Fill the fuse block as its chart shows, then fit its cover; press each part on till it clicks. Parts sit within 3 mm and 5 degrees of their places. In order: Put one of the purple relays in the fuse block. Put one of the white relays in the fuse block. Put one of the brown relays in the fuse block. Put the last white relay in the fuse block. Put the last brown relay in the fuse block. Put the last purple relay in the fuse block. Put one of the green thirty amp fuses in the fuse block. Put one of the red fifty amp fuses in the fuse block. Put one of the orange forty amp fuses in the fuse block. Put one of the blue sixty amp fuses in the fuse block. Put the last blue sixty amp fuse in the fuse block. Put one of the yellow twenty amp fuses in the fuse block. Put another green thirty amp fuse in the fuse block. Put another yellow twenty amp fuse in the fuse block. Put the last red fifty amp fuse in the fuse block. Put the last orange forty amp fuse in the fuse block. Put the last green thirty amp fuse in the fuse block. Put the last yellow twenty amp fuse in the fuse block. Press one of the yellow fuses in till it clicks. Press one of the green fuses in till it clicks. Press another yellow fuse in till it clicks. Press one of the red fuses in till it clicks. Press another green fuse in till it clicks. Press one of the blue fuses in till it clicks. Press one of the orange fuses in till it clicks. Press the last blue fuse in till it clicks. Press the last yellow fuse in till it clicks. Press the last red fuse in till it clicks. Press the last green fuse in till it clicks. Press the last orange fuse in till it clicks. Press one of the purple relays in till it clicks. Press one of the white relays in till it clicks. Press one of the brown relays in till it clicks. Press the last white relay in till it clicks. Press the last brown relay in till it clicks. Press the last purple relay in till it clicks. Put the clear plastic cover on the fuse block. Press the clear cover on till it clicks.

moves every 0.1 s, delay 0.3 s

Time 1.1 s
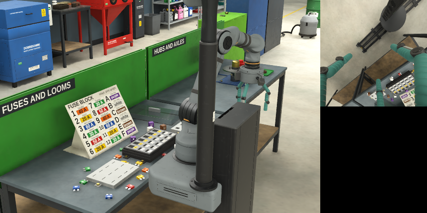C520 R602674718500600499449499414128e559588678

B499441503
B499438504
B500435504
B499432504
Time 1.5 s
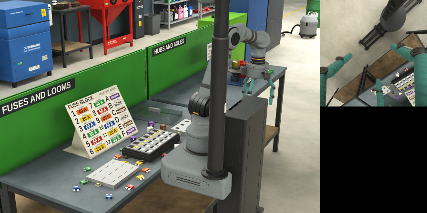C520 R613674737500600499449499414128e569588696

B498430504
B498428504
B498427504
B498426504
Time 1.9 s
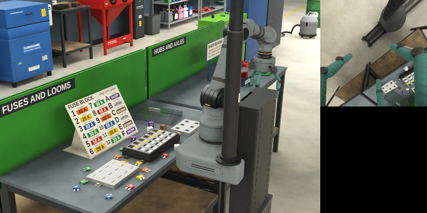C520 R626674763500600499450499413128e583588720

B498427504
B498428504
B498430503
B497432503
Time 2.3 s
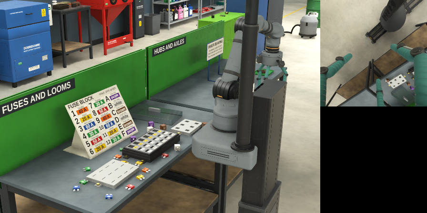C520 R641674791500600499451499413128e598588747

B497434504
B497437504
B497442503
B498447503
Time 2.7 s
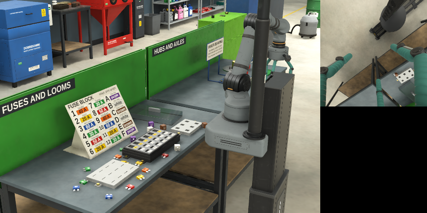C520 R656674817500600499452499412128e613588774

B498450503
B497456502
B497462502
B498467502
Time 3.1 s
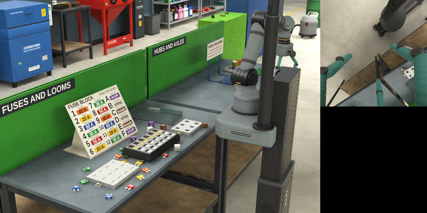C520 R667674839500600499453499412128e626588796

B499473501
B499480501
B499487501
B499494500
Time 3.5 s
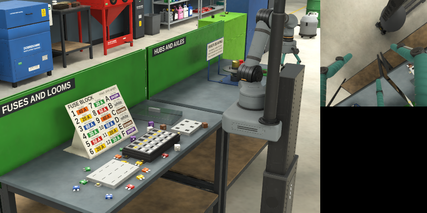C520 R675674853500600499454499411128e634588811

hold
hold
hold
hold
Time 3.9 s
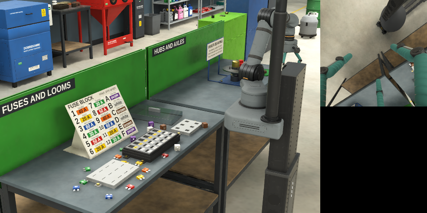C520 R678675857500600499454499411128e638588817

hold
hold
hold
hold
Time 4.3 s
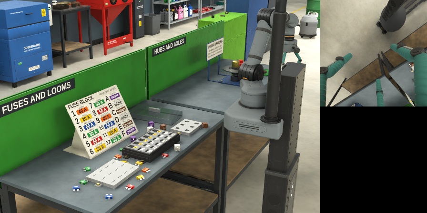C520 R677674857500600499454499411128e637588816

hold
R500501500
R500504500e500504500
R500511500e500512500
R500518500e500519500
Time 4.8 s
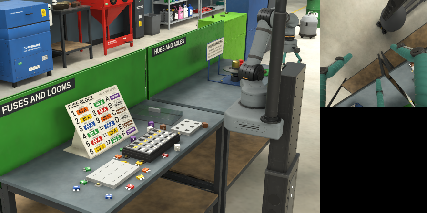C520 R677674857500600499454499411128e638588816

R500524500e500522500
R500527500e500522501
R500524500e500521501
R500521500e500520500
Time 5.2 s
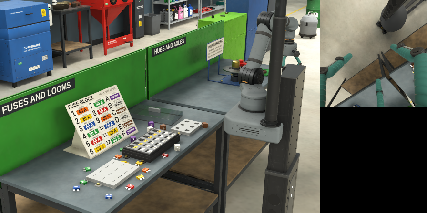C520 R677680857500600499454499411128e638593816

R500520500e500520500
R500519500e500520500
R500519500e500520499
R500521500e500521500
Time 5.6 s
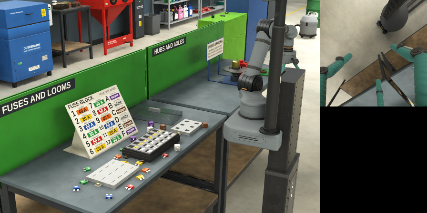C520 R677691857500600499454499411128e638602817

R500521500e500521500
R500516500e500520499
R500509500e499516498
hold
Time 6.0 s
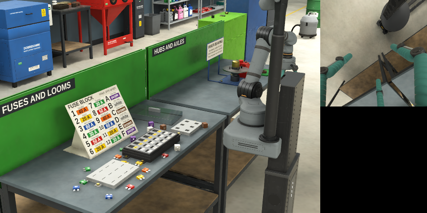C520 R677700857500600499454499411128e638611817

hold
hold
hold
R500501500
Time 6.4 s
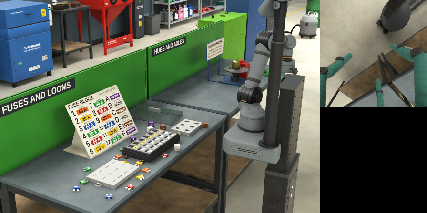C520 R677703857500600499454499411128e637618816

R494499500500500500460
R483494501500500500460
R466490502500502500460
R449492504501504500460
R437495505502506501460
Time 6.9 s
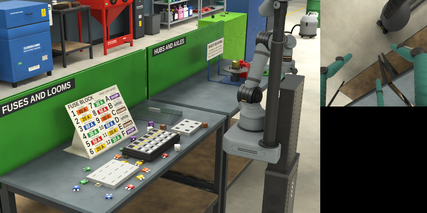C520 R677703857500600499454499411127e637617816

R432498504502509502460
R432499503502512502460
R431500503503514502460
R432500504503514502466
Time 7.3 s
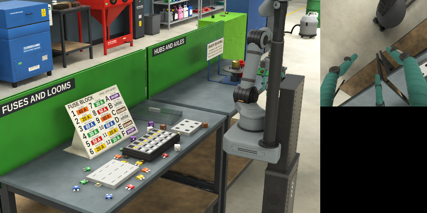C520 R657700859500600501449501414097e623614811

R431500504503514503500
R432500504503514503500
R431501503503514504500
R430500504504514504500
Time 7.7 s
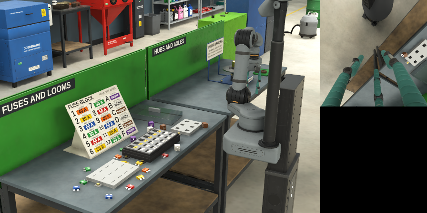C520 R627700860499600506433503426061e606612803

R430500504504514504500
R430500504503514504500
R431501504503514504500
R431501504503514504500
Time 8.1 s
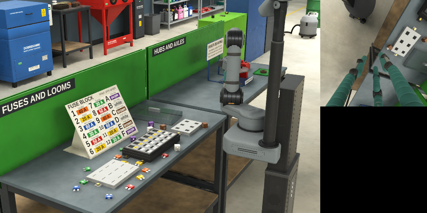C520 R597700862497599511419504441045e593612797

R430500504503514505500
R431500504504514505500
R432501504504514505500
R430501504503514505500
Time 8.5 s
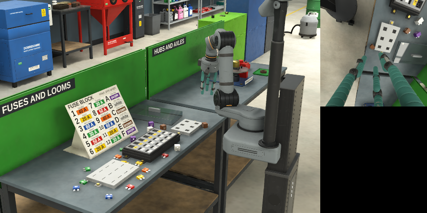C520 R567700863495599516408502460045e581613795

R430500505503514505500
R431503506503514505500
R432508506503513506500
R435519505503513506500
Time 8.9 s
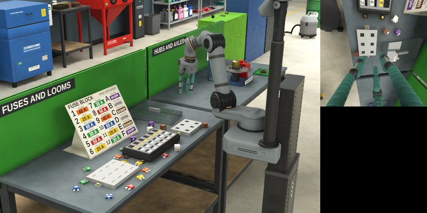C520 R537700865494597522402498480045e568616797

R443533505504514506500
R452547505504513506500
R464556504503512506500
R476562504503510506500
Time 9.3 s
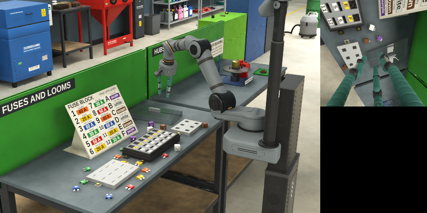C520 R508704867492596527400492500045e551625802

R486564504502508504500
R493558502501505503500
R497544503501502502500
R501528502501501501500
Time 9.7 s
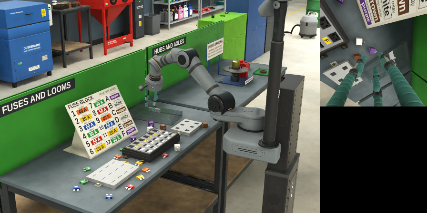C520 R491727868491594532403485518045e537638804

R503513502
hold
R502502501
hold
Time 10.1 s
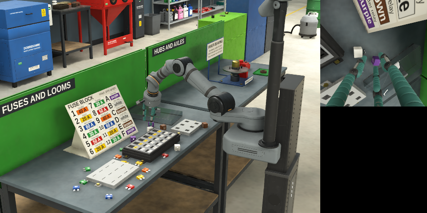C520 R488747868490594534404482522045e532649807

hold
hold
hold
hold
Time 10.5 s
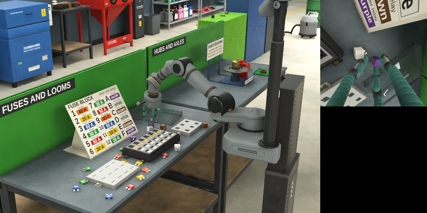C520 R489748868490594534404482522044e532649807

hold
hold
R503502505500498500500
R507503509499496500500
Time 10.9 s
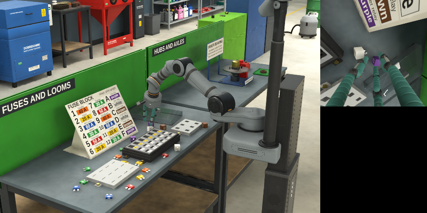C520 R489748868490594534404482522044e532649807

R509506510499495499500
R507509509499496499500
R504512505500497499500
R502512503500499500500
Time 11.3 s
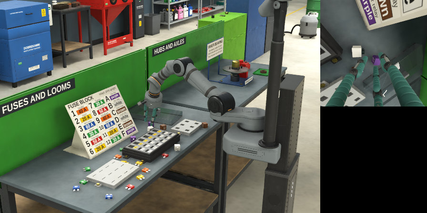C520 R490748870490594533404482520044e533649809

R500510501
R500506501500500500460
R500503500500500500460
R500504500500500500460
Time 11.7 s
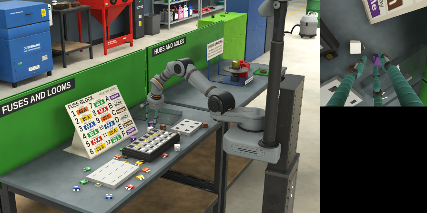C520 R492753872489594532403484516045e533651812

R500503501500500500461
hold
hold
R500489500
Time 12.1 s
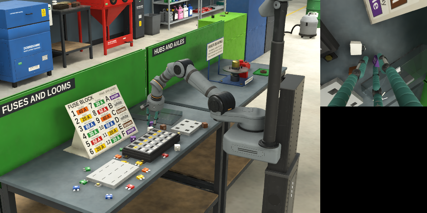C520 R493755872489594531403484516034e533652813

R499474497498501501500
R495460485492504505500
R492456470484508509500
R488464455476511512500
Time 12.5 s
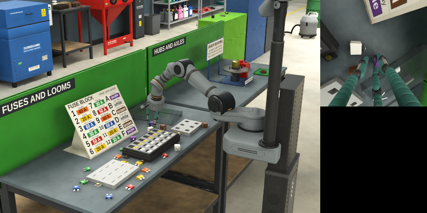C520 R493753872489594531403484516032e533651812

R484474444469513514500
R482485440466514513500
R482491439465514511500
R482496438464513509500
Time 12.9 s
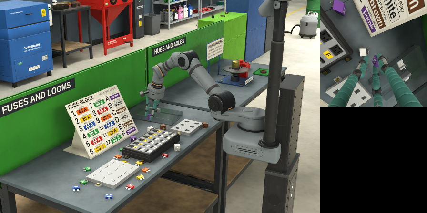C520 R489736861480597513408477530032e539640811

R482497438463512507500
R483498438462511504500
R483499439462510502500
R482500440462508500500
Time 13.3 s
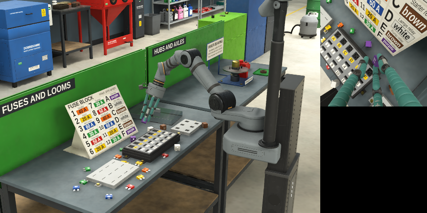C520 R482732835463589472420486559032e542640814

R483501440462506498500
R484503442466504497500
R485506445473503497500
R489511458484501498500
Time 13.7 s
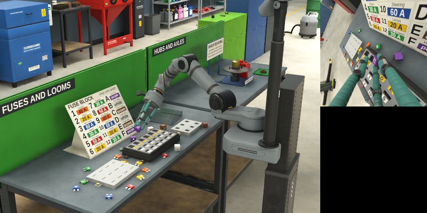C520 R474731808454562436430519569032e538649820

R493514475493500499500
R497510490
hold
hold
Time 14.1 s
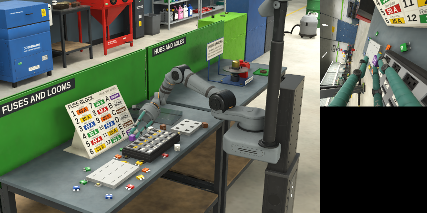C520 R468734786453535419434547558032e530663819

hold
R500500505500501500500
R499500509500502501500
R500503507
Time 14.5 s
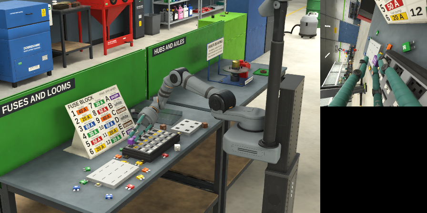C520 R467736784453534418434549558032e528665818

R500507502
R499510500
R499510500
R500509500
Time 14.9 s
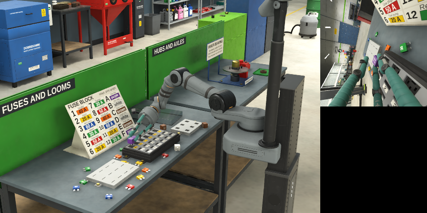C520 R467736786452533419435548559032e529666820

R501508500
hold
hold
hold
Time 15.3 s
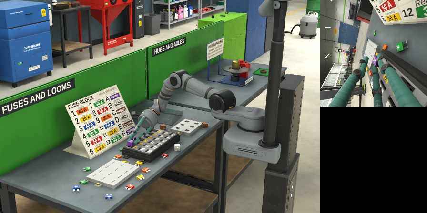C520 R467741786452533419435548559032e528670820

R500503500501499499510
R500503500501499499507
hold
hold
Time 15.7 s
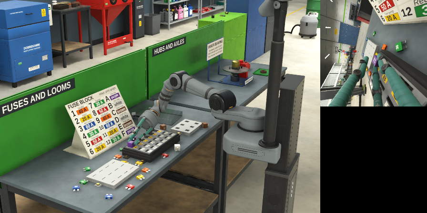C520 R467741786451533419435548559032e528671821

R500495499
R500489499
R500485499
R501483500
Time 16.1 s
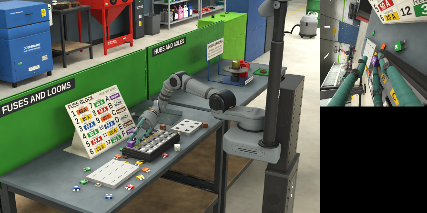C520 R467742786452534419435548559039e528671820

R505485512505500501500
R511489534514498503500e514480506
R516493552523496505460e520475506
R518497556531493506500
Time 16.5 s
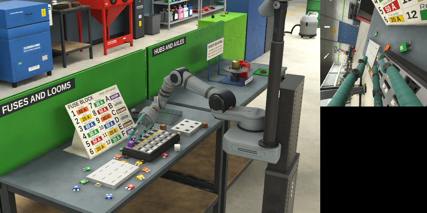C520 R467736786452535419435547559039e529666819

R518500556535491505500
R518501556536489503500
R518503557536487501500
R518503558535485500500
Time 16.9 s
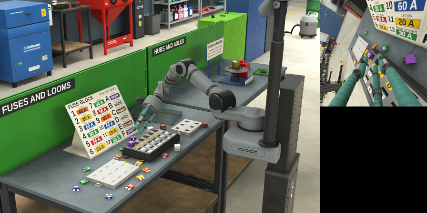C520 R474733808454559434427518567030e536654821

R518505558535483498500
R518508558535482495500
R517513556532483493500
R516520553528484492500
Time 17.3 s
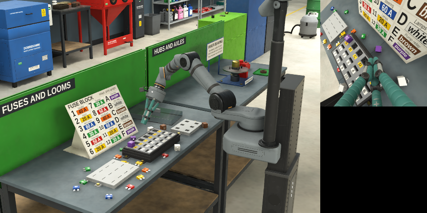C520 R482734832463585463415485551002e541644819

R512524542521487493500
R507526524512493496500
R502521510505497498500
R501510502502499499500
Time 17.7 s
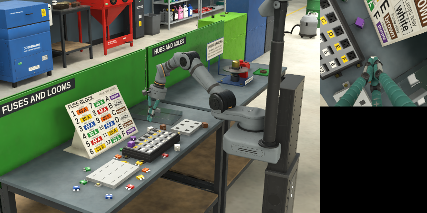C520 R490741856476597496405478520002e541643817

R500503500
hold
hold
hold
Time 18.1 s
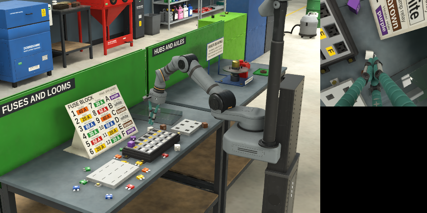C520 R491747860479598502403479514002e539647818

R497503493499494491500
R496506488499489483500
R495510490500490484500
R497511494500494490500
R500508498499497496500
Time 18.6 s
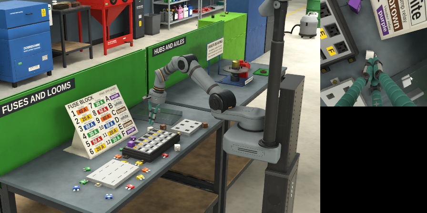C520 R491748859483599501402483511002e537649819

R501504501
R504504505500500500500
R506504510
R508504513
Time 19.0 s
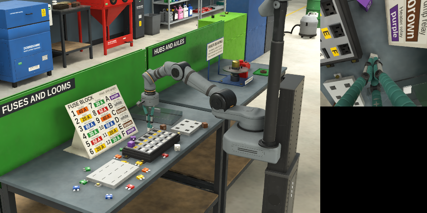C520 R489751856501600500400501501002e530658819

R508503513
R506500509
R502496504501500500539
R500493497507500504500e502477480
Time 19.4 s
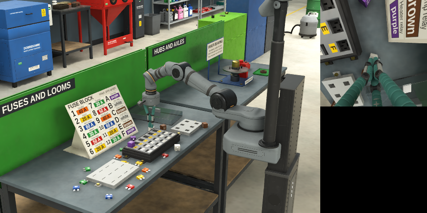C520 R491751859501600500400501500002e531659821

R501492492513500508500e506462462
R502492487517500510500e509459456
R502495487520500511500e510465453
R501498491515500509500e508480464
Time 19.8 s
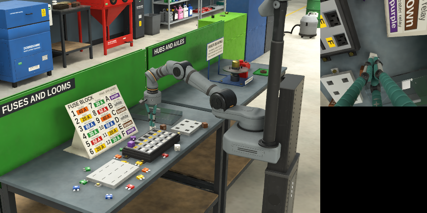C520 R493750862498600504400498500006e533655819

R500499495e503495484
R500500500502501500500e499499496
Re498499501
R500500500
